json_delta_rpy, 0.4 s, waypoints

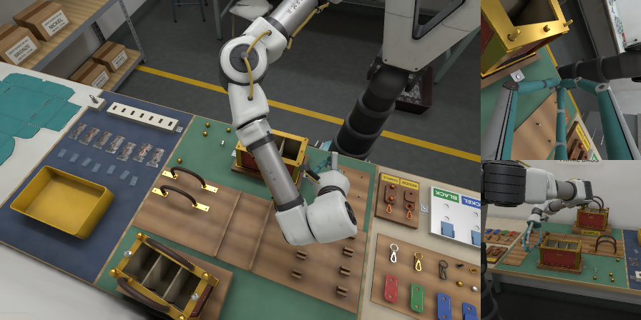R 317 -66 75, -81 -16 -57, -46 76 45, 5, tips 0 -11 199, 4 2 199, -10 6 199. Base. Camera 773 -84 740, -44 -28 -86, -49 87 -4

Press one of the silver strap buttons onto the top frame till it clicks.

{"arm": {"position": {"x": -1.1, "y": 0.0, "z": -47.6}, "rotation": {"roll": -3.4, "pitch": 3.9, "yaw": -2.0}, "grip": 0.00, "thumb": {"thumb_x": 0.0, "thumb_y": 3.8, "thumb_z": -0.4}, "index": {"index_x": -2.9, "index_y": -2.2, "index_z": -1.3}, "middle": {"middle_x": 5.3, "middle_y": -3.8, "middle_z": -1.8}}, "base": {"forward": 0.0, "left": 0.1, "turn_left": 0.0}}
